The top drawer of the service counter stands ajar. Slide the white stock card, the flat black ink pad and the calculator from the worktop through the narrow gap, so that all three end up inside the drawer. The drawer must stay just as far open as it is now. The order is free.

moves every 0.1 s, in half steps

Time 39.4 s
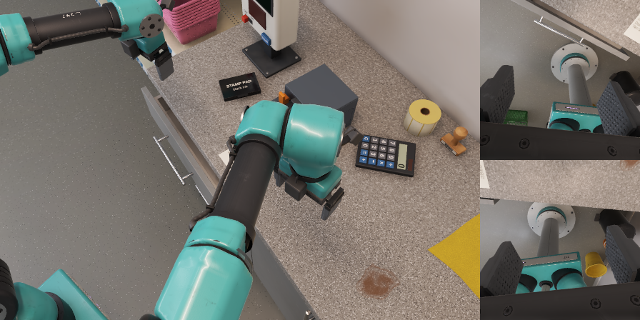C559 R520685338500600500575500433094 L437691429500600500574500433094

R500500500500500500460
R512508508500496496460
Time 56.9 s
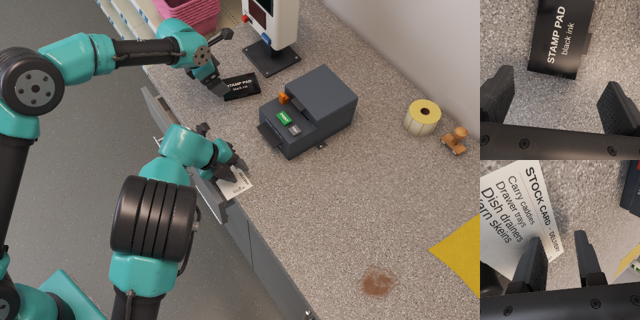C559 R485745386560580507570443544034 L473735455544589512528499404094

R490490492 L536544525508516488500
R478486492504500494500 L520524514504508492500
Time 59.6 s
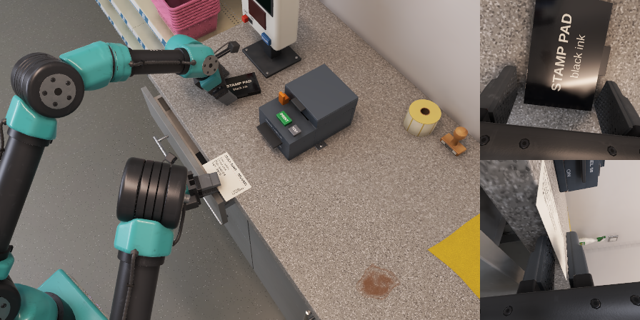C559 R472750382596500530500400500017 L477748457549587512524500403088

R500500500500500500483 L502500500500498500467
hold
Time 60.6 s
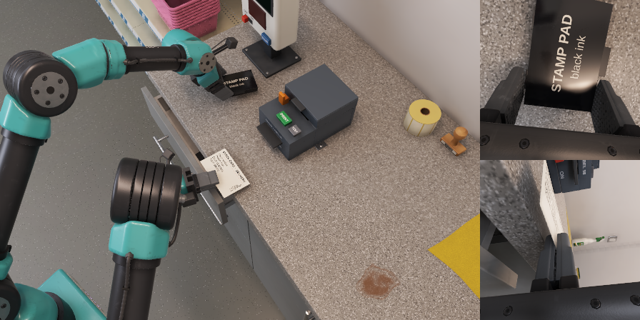C559 R471745382595503530502400501000 L473742456545589512526500403074

R464476503490500518500 L425468473490492522500
R448486505484500524500 L407478466487490530500
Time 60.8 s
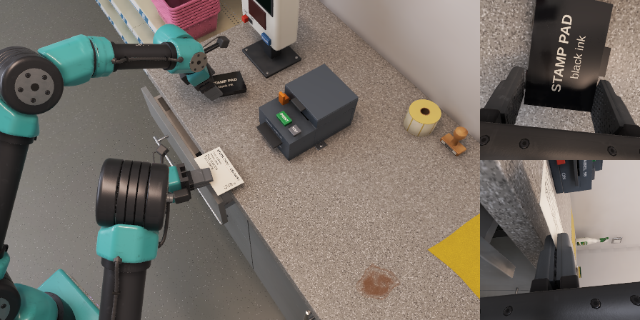C559 R466742383595512529510401506000 L464739452536593509529498404074

R440490505482500526500 L399480464487488532500
R440492507483500528500 L399480462487488532500
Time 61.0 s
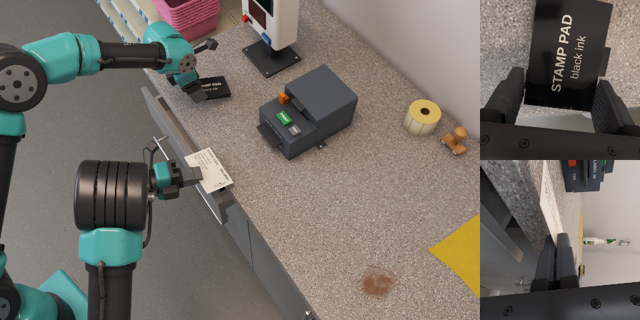C559 R459741383593523528520403513000 L453737448524597506534497406074

R440498513483500530500 L397478462487488532500
R444504521483500530500 L397478462487488532500
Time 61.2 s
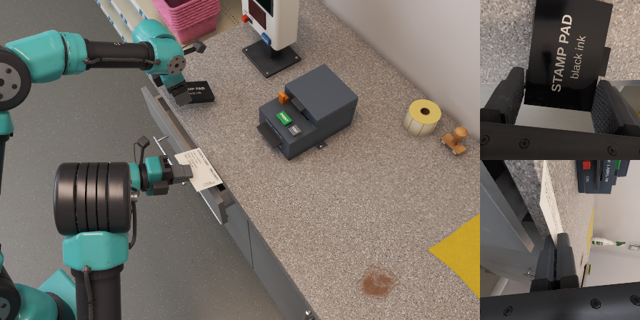C559 R453742385590536526531407519000 L442735444512599501539497408074

R451518533481500530500 L397478462487490532500
R459528543483500528500 L399478462487490532500
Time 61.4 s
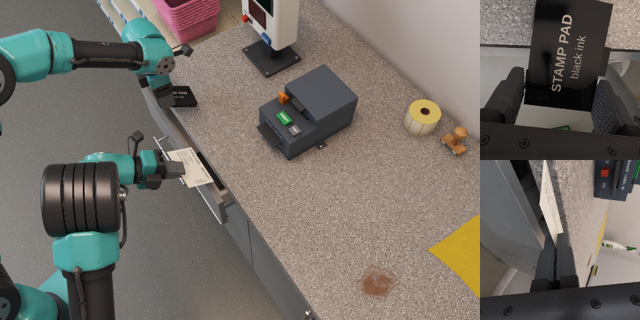C559 R448744389585547523541413526000 L431732440501600497542497409074

R467530543484500524500 L399478462485488534500
R475526536488500520500 L407484466487488532500
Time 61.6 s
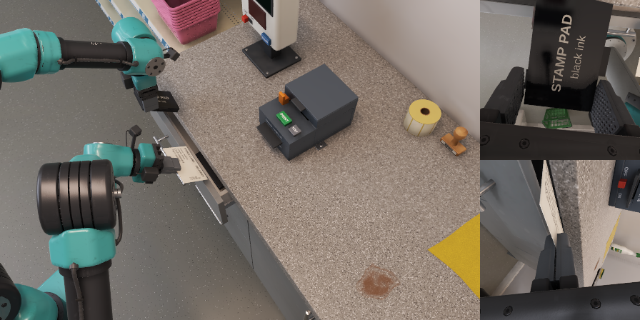C559 R444747393581555520548418531000 L421730435488599491547497412074

R488514520 L442506481487490530500
R496504506498500504500 L476528496489492528500
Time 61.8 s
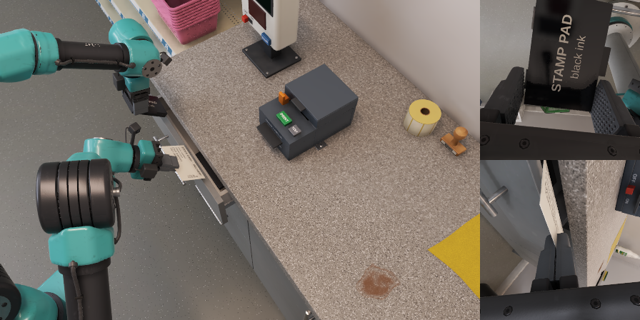C559 R443748395579558519551420532000 L415731434478597486550499414074

L508544510490492522500
L522544516494494514500
